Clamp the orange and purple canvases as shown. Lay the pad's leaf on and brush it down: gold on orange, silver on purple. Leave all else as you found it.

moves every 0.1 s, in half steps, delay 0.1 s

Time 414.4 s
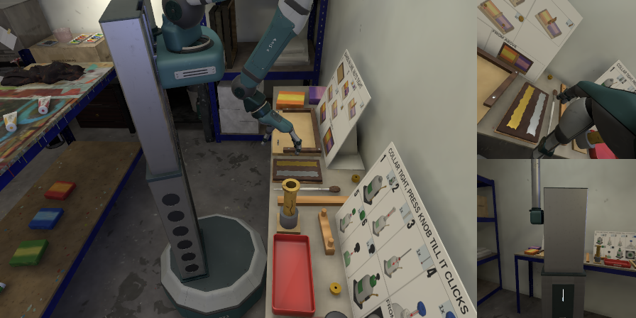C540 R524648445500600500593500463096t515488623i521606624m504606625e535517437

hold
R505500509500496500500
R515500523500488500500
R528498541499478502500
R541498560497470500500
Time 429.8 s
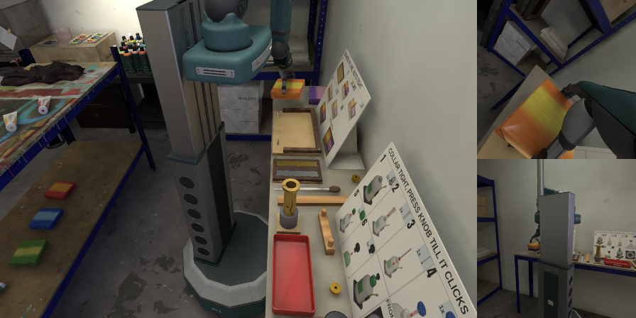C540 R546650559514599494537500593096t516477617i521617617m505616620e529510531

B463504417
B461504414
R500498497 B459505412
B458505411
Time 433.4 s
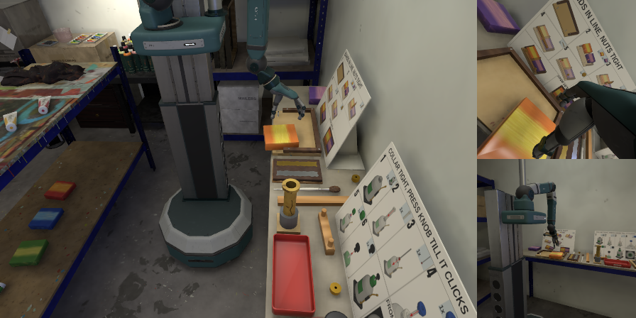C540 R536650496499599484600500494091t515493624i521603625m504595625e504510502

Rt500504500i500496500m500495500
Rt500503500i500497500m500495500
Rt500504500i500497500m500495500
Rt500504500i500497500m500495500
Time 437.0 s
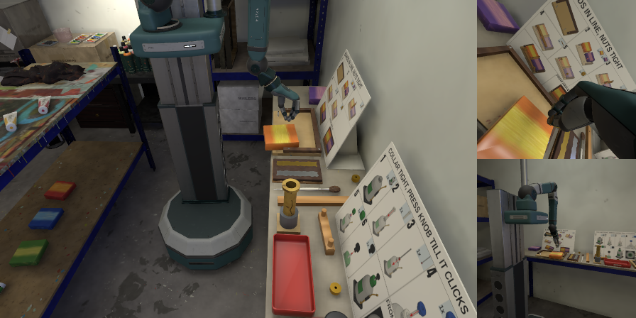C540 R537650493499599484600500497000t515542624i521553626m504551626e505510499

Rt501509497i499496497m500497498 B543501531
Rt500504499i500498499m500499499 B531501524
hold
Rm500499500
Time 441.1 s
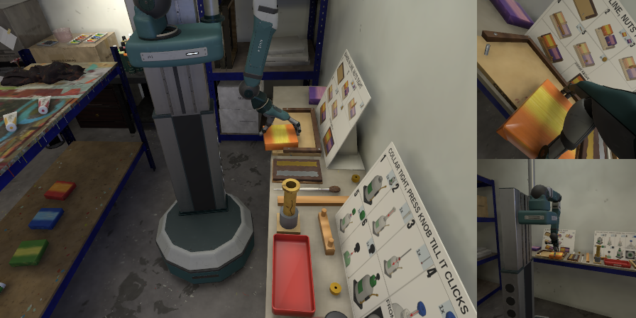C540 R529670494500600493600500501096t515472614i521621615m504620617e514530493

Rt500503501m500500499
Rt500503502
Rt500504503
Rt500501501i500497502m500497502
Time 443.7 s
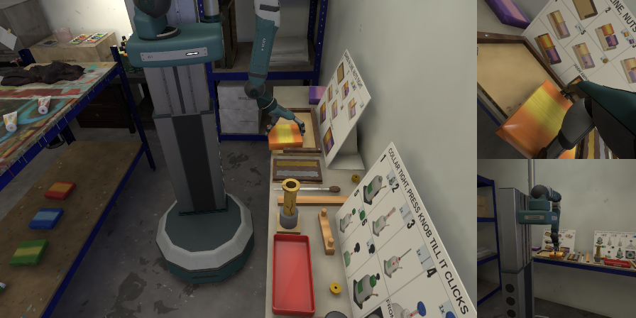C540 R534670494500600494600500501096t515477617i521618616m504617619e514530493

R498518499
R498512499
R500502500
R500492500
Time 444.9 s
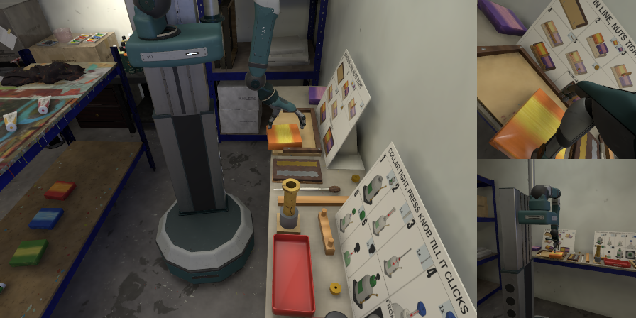C540 R536661496500600496600500499096t515486621i521612619m504612622e512521494

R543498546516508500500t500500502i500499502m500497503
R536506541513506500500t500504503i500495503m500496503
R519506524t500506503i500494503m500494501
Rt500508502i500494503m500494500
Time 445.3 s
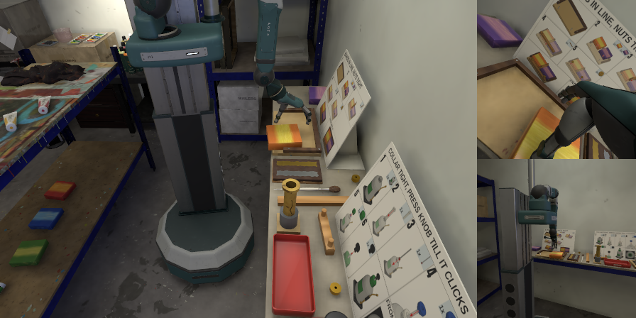C540 R544661505500600505600500494096t515484622i521611622m504608625e512520500

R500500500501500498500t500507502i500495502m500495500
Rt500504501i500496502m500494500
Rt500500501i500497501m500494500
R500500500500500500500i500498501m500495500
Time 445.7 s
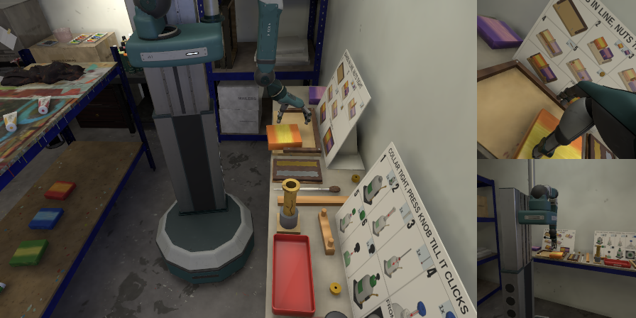C540 R544661505500600505600500494096t515491624i521605624m504600625e512521500

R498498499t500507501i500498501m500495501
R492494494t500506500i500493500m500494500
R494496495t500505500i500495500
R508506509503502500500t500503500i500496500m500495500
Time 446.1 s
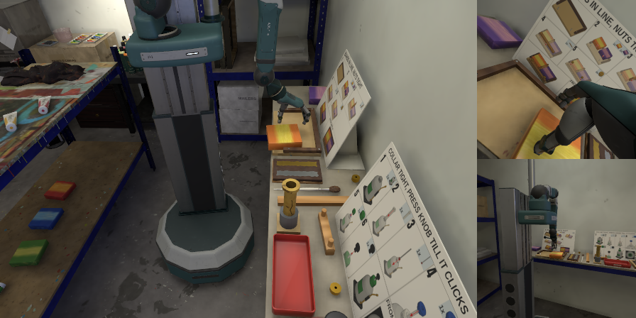C540 R543661504500600505600500494084t515497625i521598626m504593625e512520500

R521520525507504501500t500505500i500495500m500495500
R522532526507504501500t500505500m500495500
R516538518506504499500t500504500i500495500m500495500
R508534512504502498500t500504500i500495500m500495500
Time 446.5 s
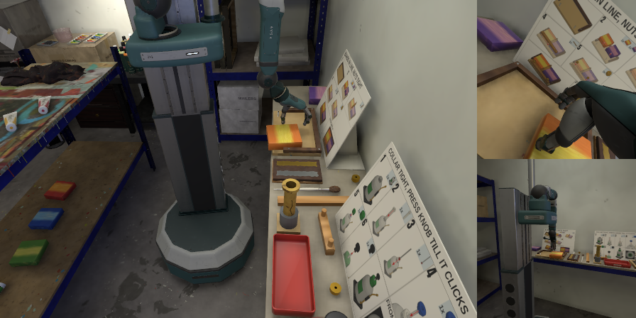C540 R547666508500600509600501492073t515502624i521593625m504587625e513524502

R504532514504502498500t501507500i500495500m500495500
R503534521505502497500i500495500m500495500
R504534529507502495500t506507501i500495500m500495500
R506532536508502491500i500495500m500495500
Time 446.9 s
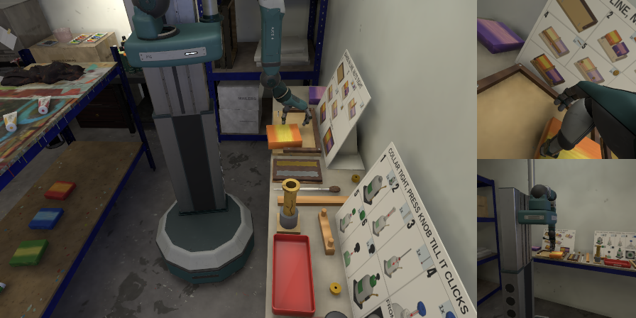C540 R548666512497599512599504490070t505498623i521587625m504581625e513526504

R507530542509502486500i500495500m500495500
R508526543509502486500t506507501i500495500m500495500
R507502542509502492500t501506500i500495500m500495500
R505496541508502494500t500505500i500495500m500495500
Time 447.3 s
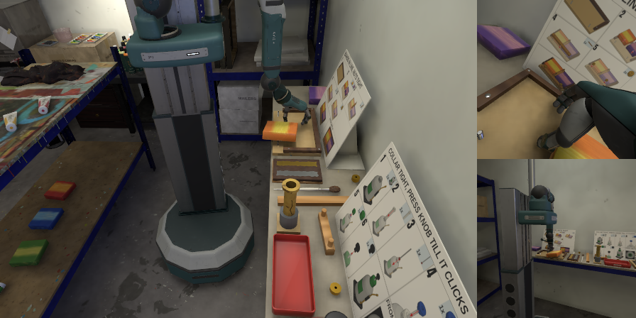C540 R550671520500599517599502490058t515505624i521581625m504575625e514531509

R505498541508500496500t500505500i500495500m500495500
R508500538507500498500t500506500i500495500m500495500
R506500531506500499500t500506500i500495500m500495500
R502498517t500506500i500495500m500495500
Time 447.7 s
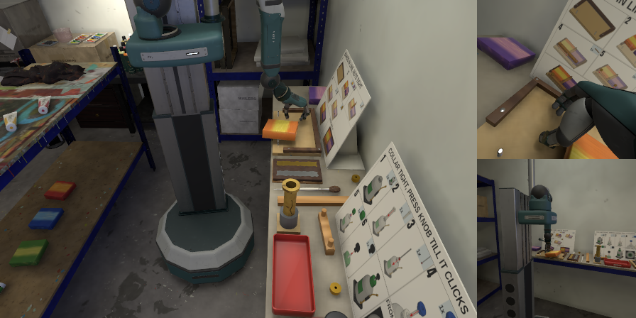C540 R551671528502598522599500490045t515512624i521574625m504568625e513532514

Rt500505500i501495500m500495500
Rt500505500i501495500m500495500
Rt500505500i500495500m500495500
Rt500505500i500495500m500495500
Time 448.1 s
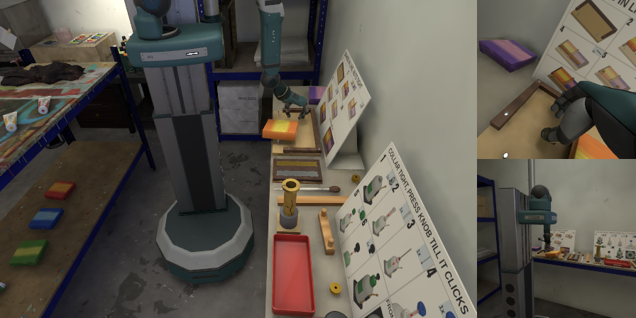C540 R551670530502597523599500489032t515518624i521568625m504562625e513532515

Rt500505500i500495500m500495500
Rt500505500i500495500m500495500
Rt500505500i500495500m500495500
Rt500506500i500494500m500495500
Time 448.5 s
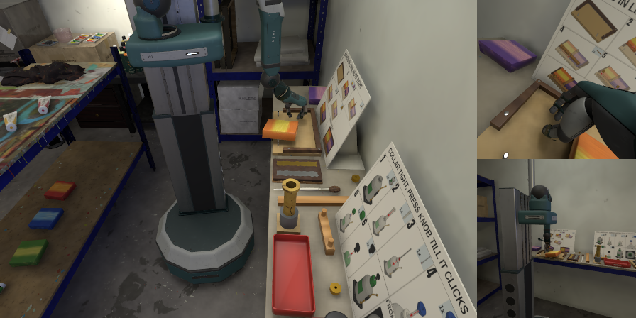C540 R551670530502597523599500489020t515524624i521562626m504556626e513532516

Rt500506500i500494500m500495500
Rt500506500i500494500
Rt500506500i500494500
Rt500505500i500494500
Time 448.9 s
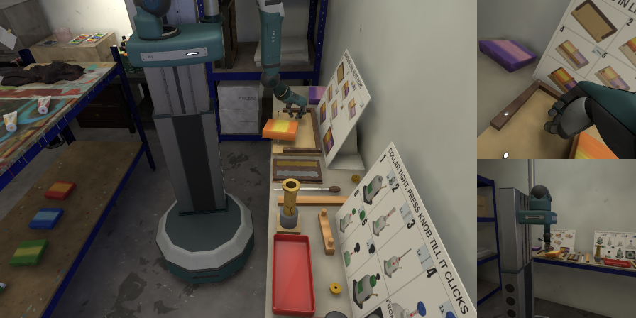C540 R551670530502597523599500489007t515531624i521555626m504551626e513532516

Rt500504500i500497500m500502500
R500492500t500491500i500516500m500518500
R500476500t500478500i500530500m500531500
R500464500t500467500i500535500m500534500
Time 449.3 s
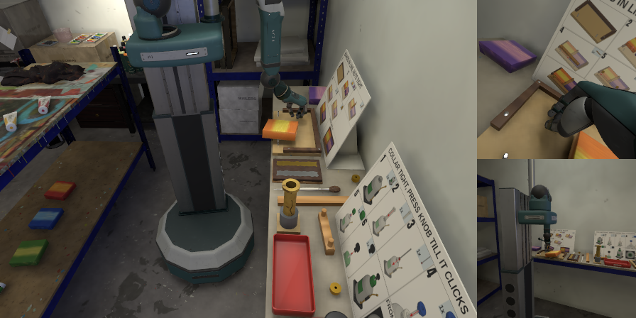C540 R551669530502597523599500489015t515530625i521559627m504560626e513532515

R500460500t500464499i500539498m500534501
R495462496t500465494i500537492m500539493
R492464491500502500500t500470489i500537482m500537485
R487472484t501474484
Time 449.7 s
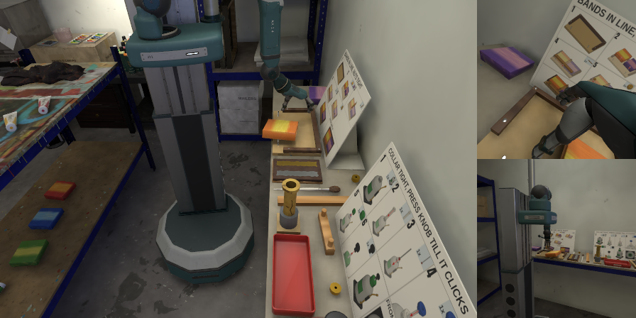C540 R551661529502597523599500489096t516486622i522608622m504608623e512524515

R482480475500504500500t499483487i500515488m500512491
R477490468499504502500t499491492i500506495m500507495
R474498465497504500500
R474502465497504500500
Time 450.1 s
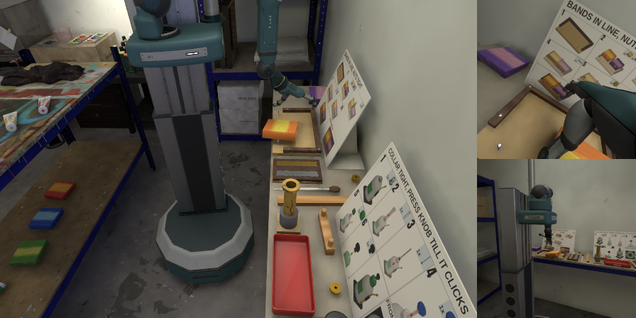C540 R547658524503598522599500486096t515465608i522628608m504628610e511519512

R473504464499506502500
R474504465499506502500
R475502464498506499500
R475502464498506499500
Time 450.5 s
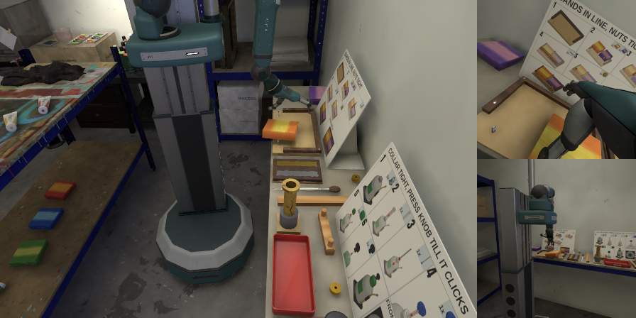C540 R542658517503598520598500483096t515465608i522629608m504629609e512519508

R474502465499506502500
R474504465499506502500
R475504464497506500500
R475502464497506500500
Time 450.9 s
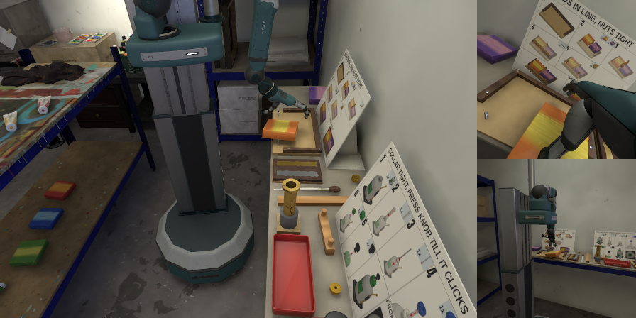C540 R536659510504598519598500478096t515465608i522629608m504629609e512520503

R476502467499506502500
R482502477
R491502490500502500500
hold
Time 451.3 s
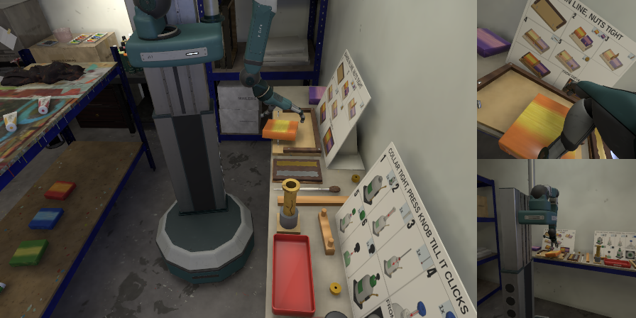C540 R532659504504598518597500475096t515465608i522629608m504629609e512521498

hold
hold
R501512498
R501524498
R498530499
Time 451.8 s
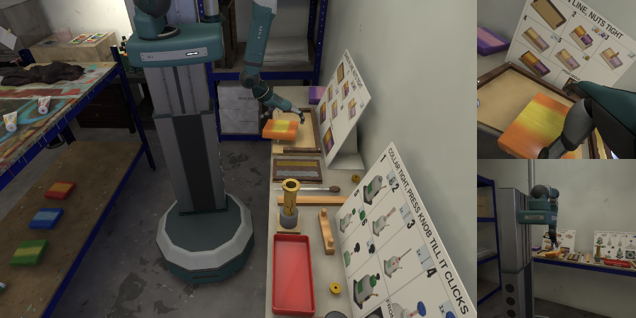C540 R532661504505598518597500474096t515465608i522629608m504629609e513522498

R498528499500500500500
R500524500
R498520499
R500512500
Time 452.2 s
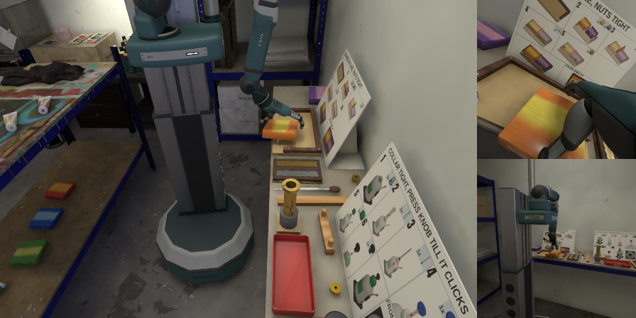C540 R532667504505598518597500474096t515465608i522629608m504629609e514528498

hold
hold
hold
Rt500505505i500495504m500495504
hold
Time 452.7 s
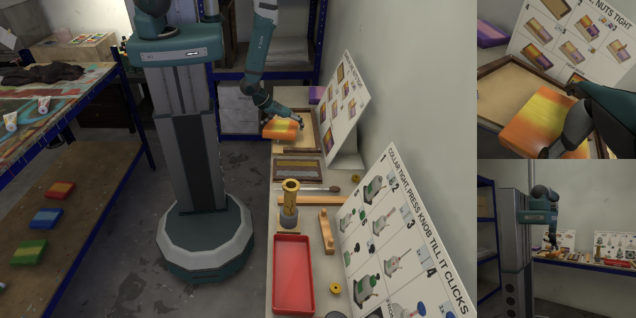C540 R532668504505598518597500474096t515465608i522629608m504629610e514529498

Ri500495504m500495504
Rt500503502i500496503m500495504
Ri500496504m500495504
Rt500502501i500496503m500495503
